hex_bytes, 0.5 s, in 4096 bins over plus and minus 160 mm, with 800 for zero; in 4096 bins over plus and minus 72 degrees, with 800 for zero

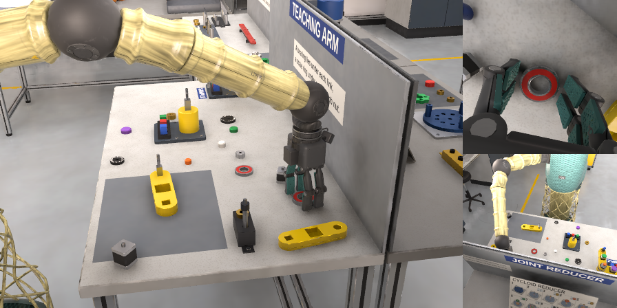R 153 635 998, 0 100 0, 39 0 -92, 66. Base. Camera 652, -1 47 88, 100 2 0

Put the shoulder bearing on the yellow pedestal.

7FC7DD76E8008008009C0800800800
